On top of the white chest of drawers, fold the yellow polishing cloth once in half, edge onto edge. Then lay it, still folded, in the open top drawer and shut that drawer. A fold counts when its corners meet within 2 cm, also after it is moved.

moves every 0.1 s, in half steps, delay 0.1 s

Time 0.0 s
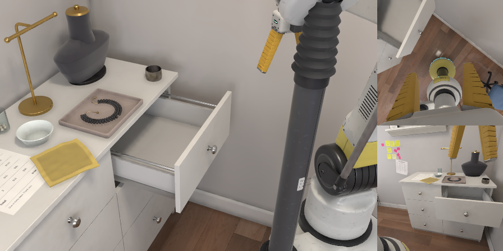C535 R567644526500600500594500535111e596569419

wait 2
R478504499500498500497
R453510495
R427516494500496500492
R411520492500494500487
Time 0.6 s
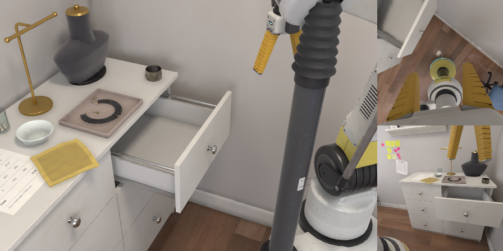C535 R560645526501600501593499536104e597569422

R396522492500492502500
R394522490498494502494
R392524490498494502500
R390524493500492502493
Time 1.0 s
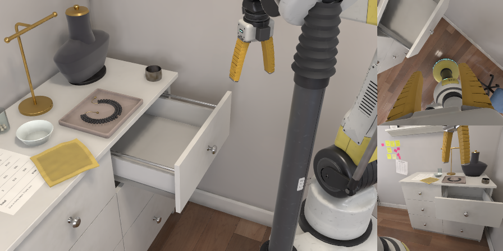C535 R542649524501600500592499540089e596568429

R392522492500492502500
R394522492498494504493
R394524492498494504500
R392524492500494502494
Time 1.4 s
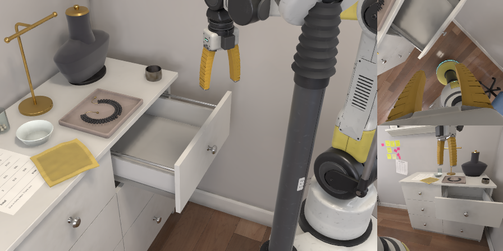C535 R519654522501600500590499544076e590567440

R392522492500494502500
R392524492498492502493
R392524490498492502500
R390524493500494502493
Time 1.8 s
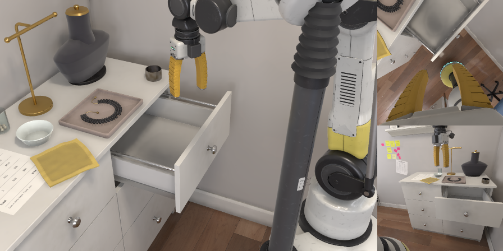C535 R497659520501600500587499549064e577569450

R394522492500494504500
R392522492500492504493
R394522492500494502500
R394524490498494502493
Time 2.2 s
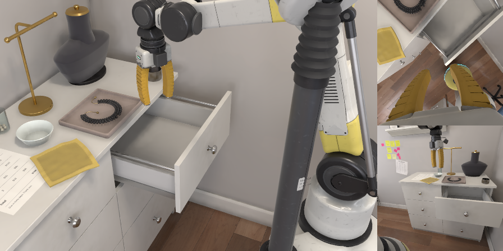C535 R474664518501600500585499553051e562573458

R394524492498494502500
R394524492500492502494
R394528492500492502500
R396536492500494502500
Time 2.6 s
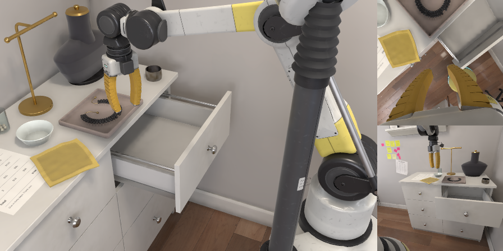C535 R451669515501600500582499557039e545582463

R403544493
R405550493
R411554494
R421556495
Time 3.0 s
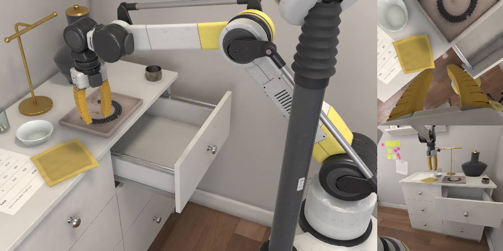C535 R430678513501600500580499559039e528597467

R439546495
R457532497
R480514498
R494504501
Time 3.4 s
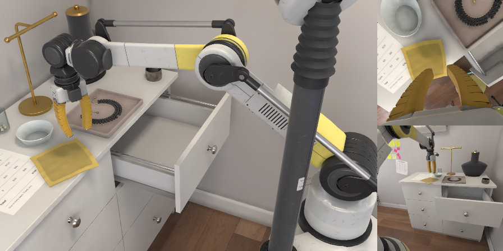C535 R416688512501600500581499559039e517611469

hold
hold
R502516504
R507534507
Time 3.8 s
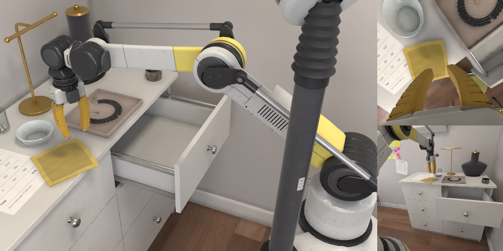C535 R415688512500600500580500559039e517612470

R509550509
R511560509
R509556507
R505548505
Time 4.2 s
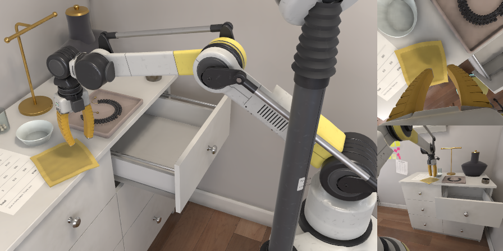C535 R417698514500600500580500559039e517612471

R502540502
R500534502
R500518500
hold
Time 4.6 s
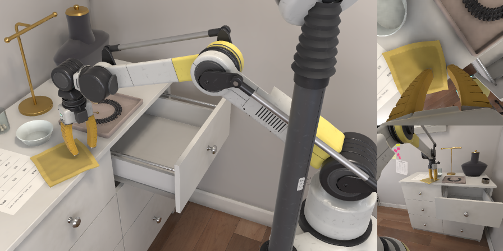C535 R418707514500600500580500559039e515615472

hold
hold
R500502500
R500506500
R500510500
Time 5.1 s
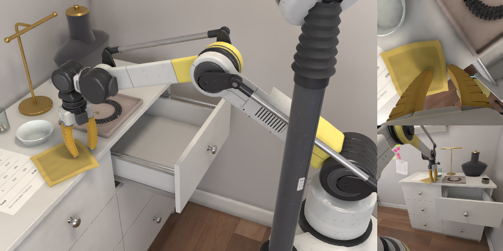C535 R418708514500600500580500559039e515615472

R500510500
R500510500
R500512500
R500500500500500500497
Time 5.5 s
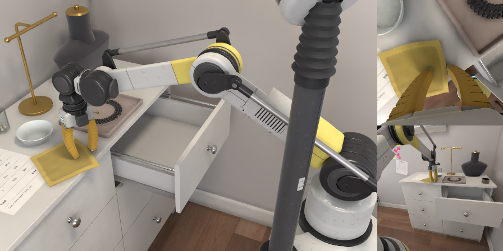C535 R418710514500600500580500559038e515616472

R500498502500500500508
hold
hold
hold
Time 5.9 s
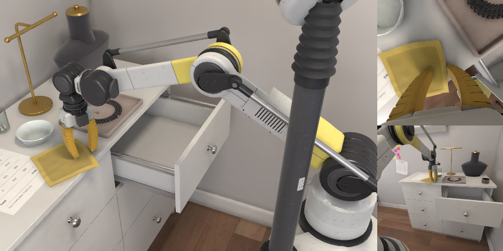C535 R418710514500600500580501559038e515616472

hold
R500504500502502498490
hold
R496504496
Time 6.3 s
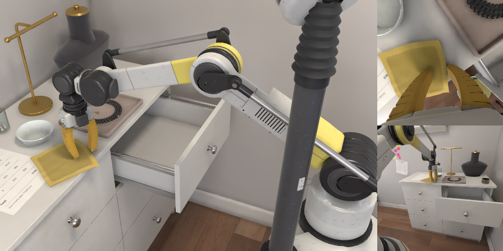C535 R418710514500600500581500559038e515616472

R493506495
R491506495500500500490
R489504493500500500490
R489506493500500500490
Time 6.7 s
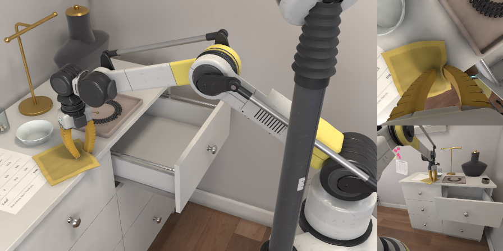C535 R416710514500600500581500559019e514617472

R489506491500500500490
R491504493500500500494
R493504495500500500494
hold
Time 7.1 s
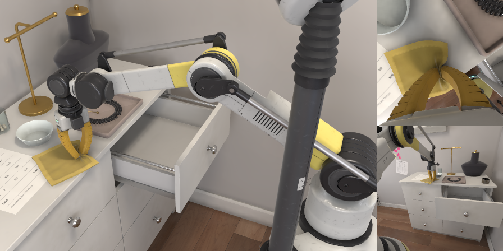C535 R415710512500600500581500558004e513619471

hold
hold
R496486496500500500490
R491468495
R489456491
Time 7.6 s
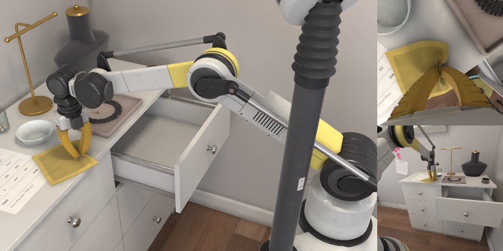C535 R414709512500600500581500558002e513619471

R484452488
R476456483
R469466477
R463486474
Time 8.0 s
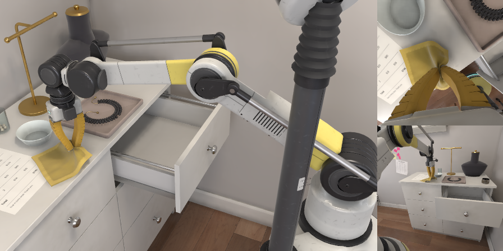C535 R411700509500600500581500558002e513619469

R461506472
R467520478
R478524484
R484522488
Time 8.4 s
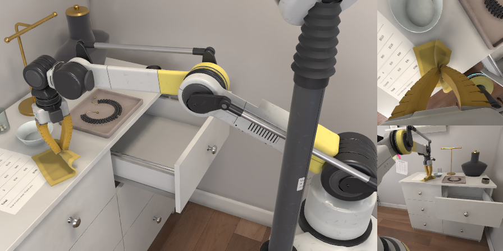C535 R403700504501600500581499558002e508627468

R487522491500500502500
R491514495
hold
hold
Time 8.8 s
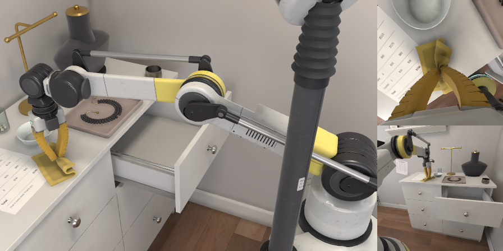C535 R400704502500600500581500558002e506632467

hold
R498500498
R496500496500500500538
hold
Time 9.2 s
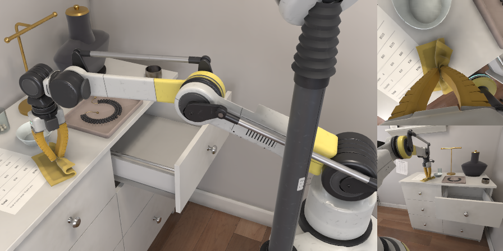C535 R400704502500600500581500558002e506632467

hold
hold
hold
hold
